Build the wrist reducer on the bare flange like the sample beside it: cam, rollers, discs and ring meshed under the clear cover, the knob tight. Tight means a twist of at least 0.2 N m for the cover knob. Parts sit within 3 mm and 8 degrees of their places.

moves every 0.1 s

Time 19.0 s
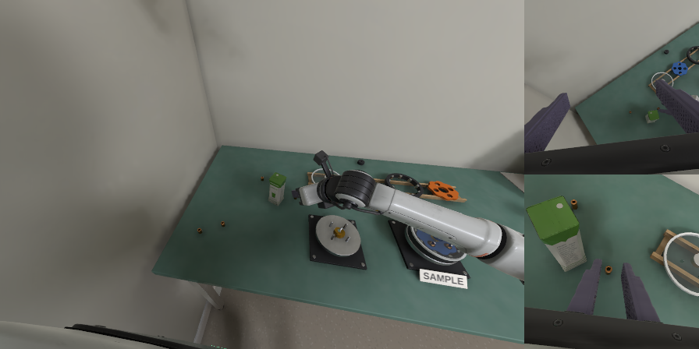C545 R532618350479577560595500533030e610567267 L477480366540576552580500439128e464472271

hold
hold
hold
R498507504
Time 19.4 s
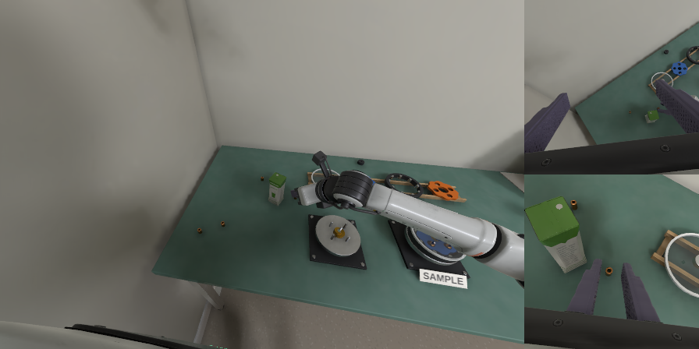C545 R532618350479577561595500533030e609567267 L477480366540576552579500439128e463472271

R496513508501500499500
R496516506
R498514502
R501509500
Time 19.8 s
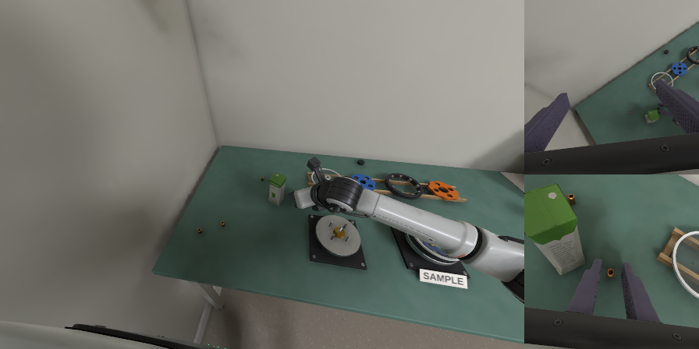C545 R531625352480576561595499533030e606570268 L477480366540576552579500439128e463472271

hold
hold
R500500500500500500478
hold
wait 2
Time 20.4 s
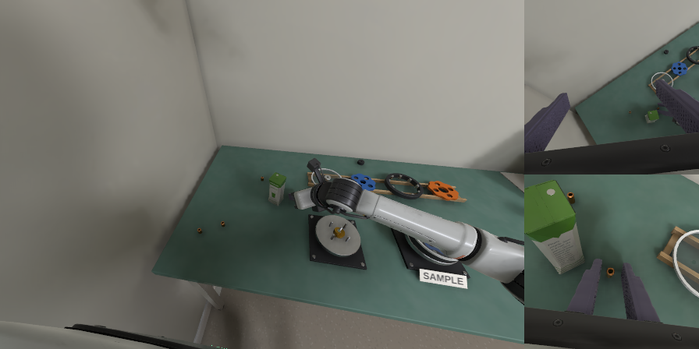C545 R531625352479576561595499533022e606571267 L477480366540576552579500439128e463472271

hold
hold
hold
R500500500500500500496
R500500500500500500504
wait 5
R502491496
R506481490500498500500e512487497
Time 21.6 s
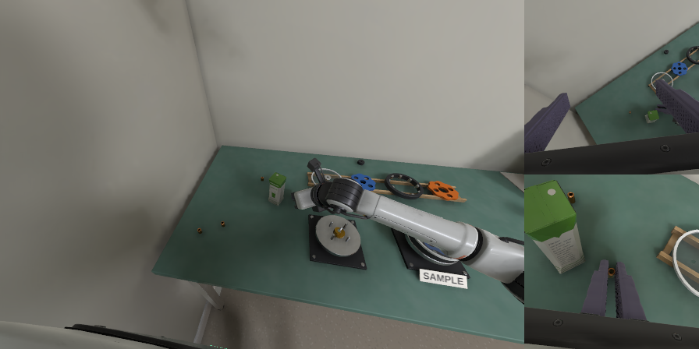C545 R531624351479576561595499533011e607570267 L477480366540576552579500439128e463472271

R512475481500494500500
R517473472499489500500
R520472467499486500500
R520474464499485500500
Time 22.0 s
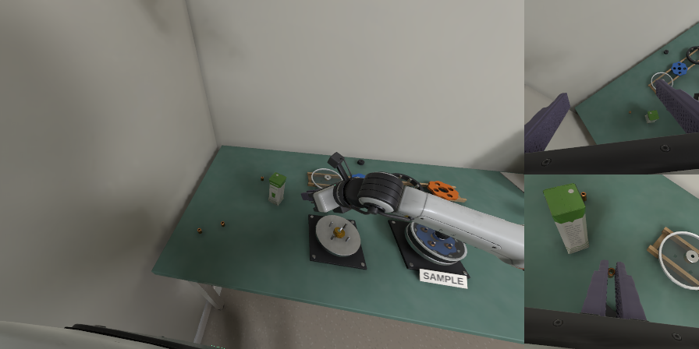C545 R538612341471576558589499546011e619561259 L477480366540576552579500439128e463472271

R521476462499485500500
R522478462499485500500
R523482460499484500500
R524487459500484501500
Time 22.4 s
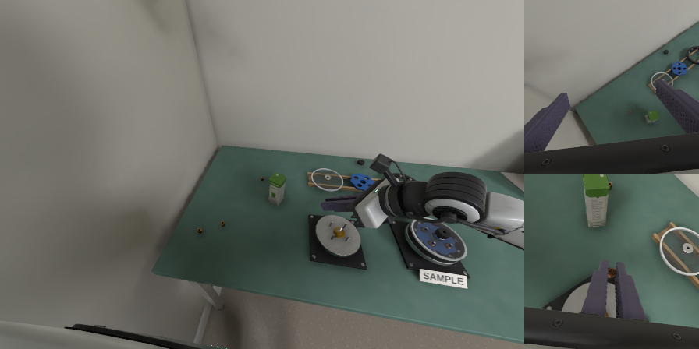C545 R548603324460577550577499564011e632551241 L477480366540576552579500439128e463472271

R524495460500485501500
R523504462499487500500
R517513472499491500500
R511517483
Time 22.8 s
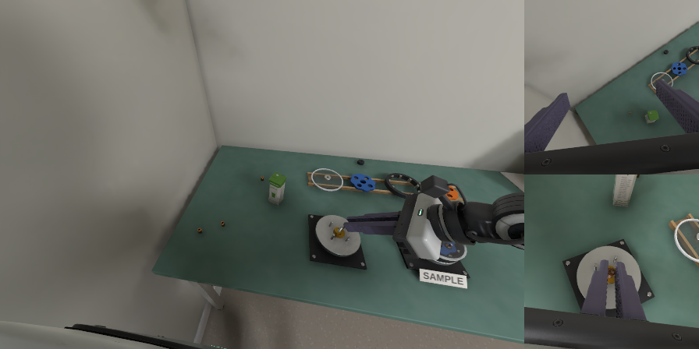C544 R557603309451577541564499577011e637544222 L477480366540576552579500439128e463472271

R505512492500499500500
hold
hold
hold
hold
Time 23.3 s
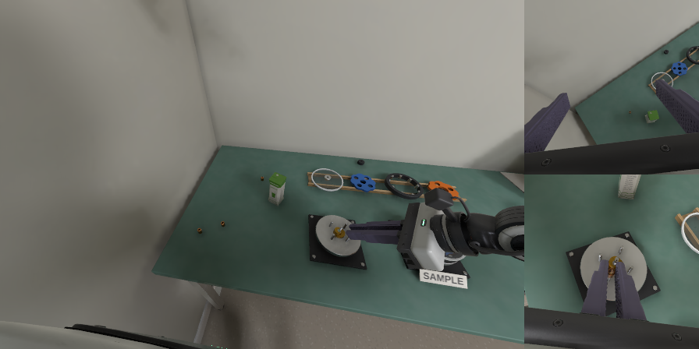C545 R558606307450577541563499578011e637544220 L477480366540576552579500439128e463472271

hold
R501504500
R500508501
R499507501
R500504501
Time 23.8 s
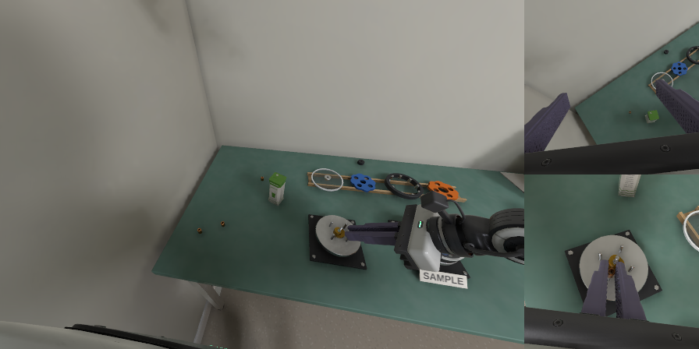C545 R558609307450577541563499578011e637544220 L477480366540576552579500439128e463472271

R500502499
hold
R501502499
R502502500
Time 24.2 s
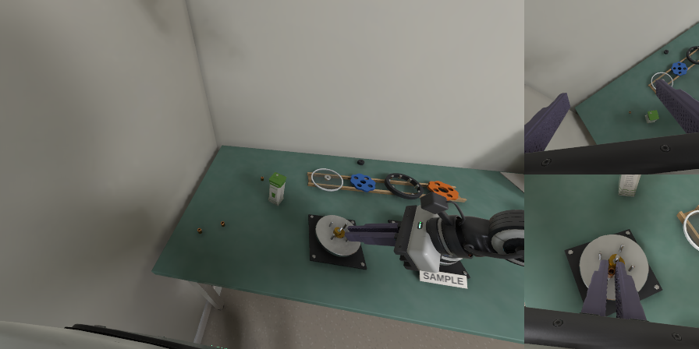C545 R559609306450577541563499578011e637544220 L477480366540576552579500439128e463472271

R501501501
hold
R500501501
R500502501
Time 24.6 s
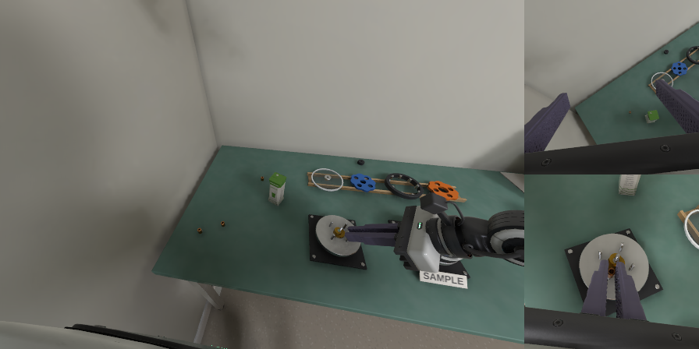C545 R559610307450577541563499578011e637544220 L477480366540576552579500439128e463472271

hold
hold
R500500500
hold
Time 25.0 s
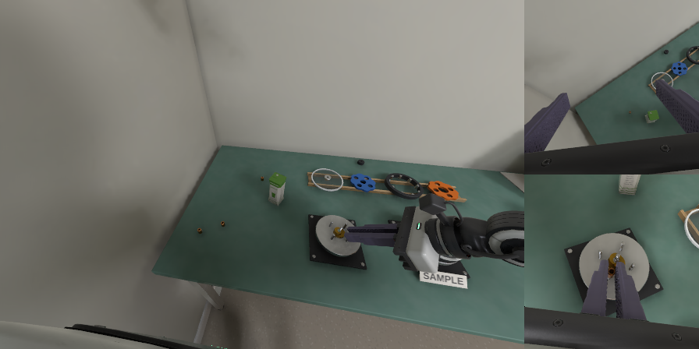C545 R559610307450577541563499578011e637545220 L477480366540576552579500439128e463472271

R500501500
R500505500
R500510500
R500512500
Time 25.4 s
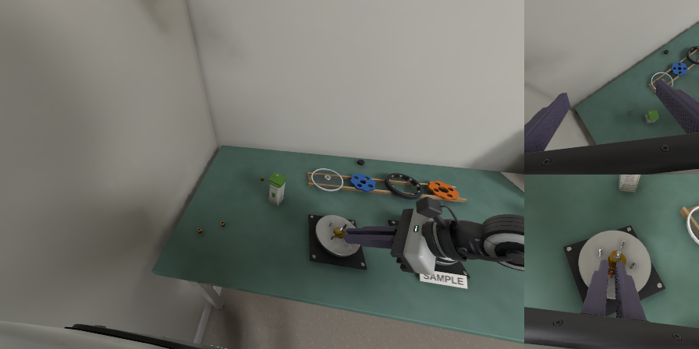C545 R559613307450577541563499578011e637545220 L477480366540576552579500439128e463472271

R500511500
R500507500
hold
hold
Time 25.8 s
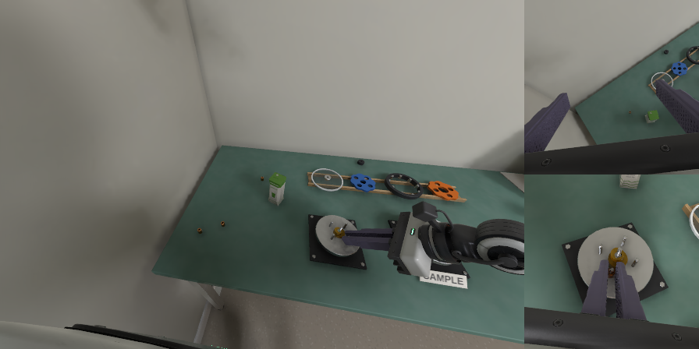C544 R559615307450576541563499578011e637546221 L477480366540576552579500439128e463472271

R500501500499499500510
R500501500499499500506
hold
hold
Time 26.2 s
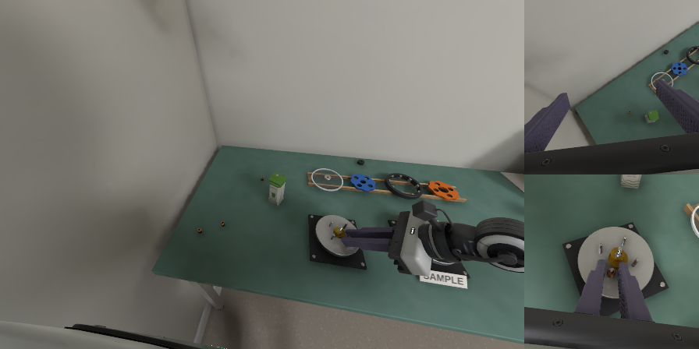C545 R559615307450577540562500578017e637546221 L477480366540576552579500439128e463472271

R500501500
hold
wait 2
R500488500
R498476501501500500513
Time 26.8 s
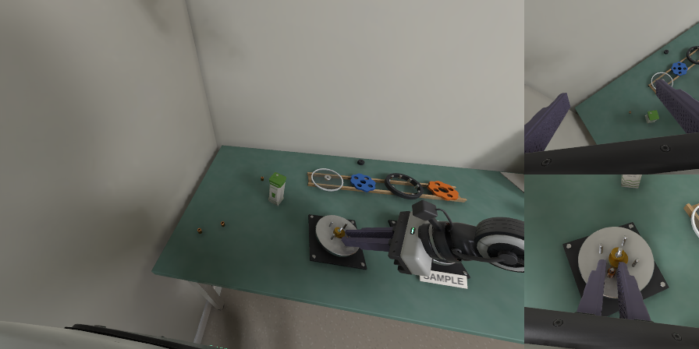C545 R558613307450577540562500578017e637546221 L477480366540576552579500439128e463472271

R489471502
R476474504
R463483507e495506533
R454494509501499501500e490514542
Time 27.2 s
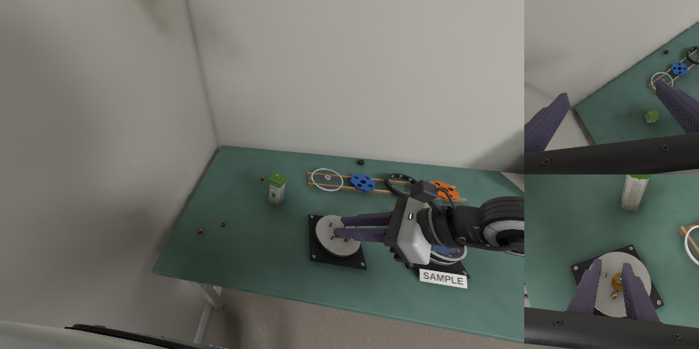C544 R549603308450576541562499578030e636546228 L477480366540576552579500439128e463472271

R449501509501499502500e486519545
R448505509501499503500e482521545
R449507510502498502500
R450508509502498502500
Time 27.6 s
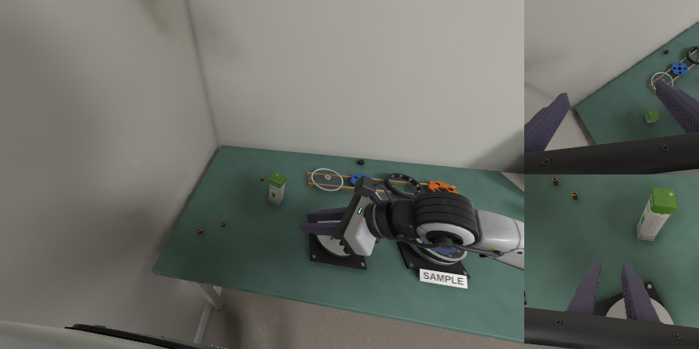C545 R527605313447574541561500580030e628555248 L477480366540576552579500439128e463472271

R450509508502499502500
R450510509502499502500
R450511509501499502500
R451512509501499502500e463521528
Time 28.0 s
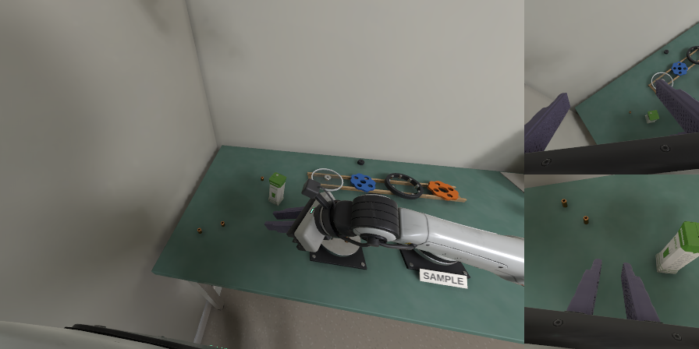C545 R505609316444572541559500581030e613566264 L477480366540576552579500439128e463472271

R451512508502499503500e462517525
R451512509502499503500e461518521
R452513508501499502500e459518518
R454513508501499501500
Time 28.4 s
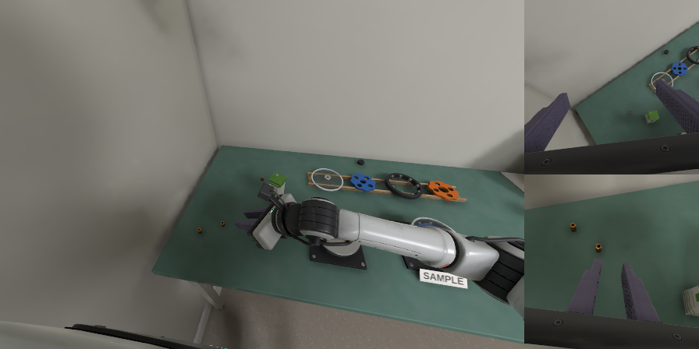C545 R483614320441569541558500582030e595574274 L477480366540576552579500439128e463472271

R463511507501499501500
R474508505
R487504502
R496501501
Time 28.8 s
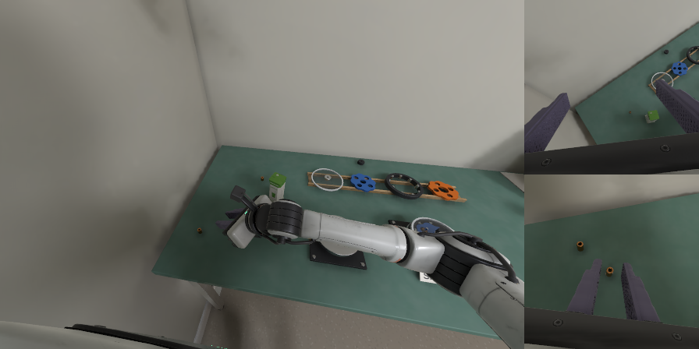C545 R471618322440569541557500582030e584577277 L477480366540576552579500439128e463472271

hold
R500500500
R499501500
R495506503501500500500
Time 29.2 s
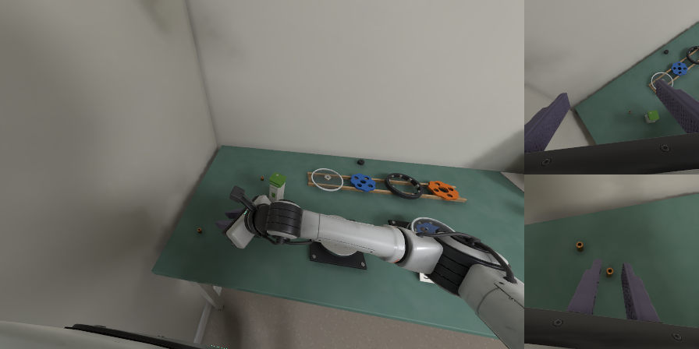C545 R470618322440568542557500582030e584578277 L477480366540576552579500439128e463472271

R490511506
R493514505
R498514502
R500509500
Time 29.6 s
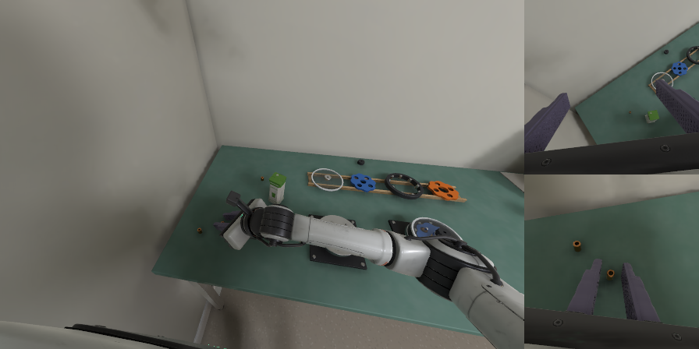C545 R468624324440568542557500582030e581580276 L477480366540576552579500439128e463472271

hold
hold
R500501500500500500478
hold
hold
